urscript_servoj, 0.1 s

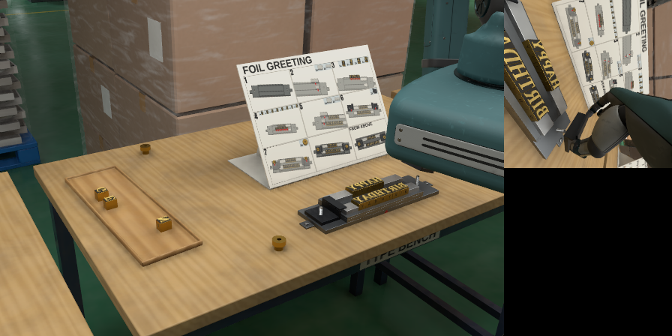R joints 49 61 135 -63 -46, 314 -313 944, -13 -52 -85, 97 -24 0, 34, tips 16 13 124, 15 80 125, 7 44 63. Torso joints 864. Base. Camera -173 787 1450, 60 -67 -43, -74 -67 1
servoj([0.8553, 1.0647, 2.3525, -1.1033, -0.8071])
rq_move(165)
set_thumb([0.016, 0.013, 0.124])
set_index([0.015, 0.080, 0.125])
set_middle([0.007, 0.044, 0.063])
set_torso([0.864])
set_base([0.000, 0.000, 0.0000])

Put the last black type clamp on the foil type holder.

servoj([0.8625, 1.1118, 2.3203, -1.1218, -0.8144])
rq_move(204)
set_thumb([0.017, 0.039, 0.119])
set_index([0.017, 0.056, 0.121])
set_middle([0.007, 0.045, 0.063])
set_base([0.000, 0.000, 0.0001])
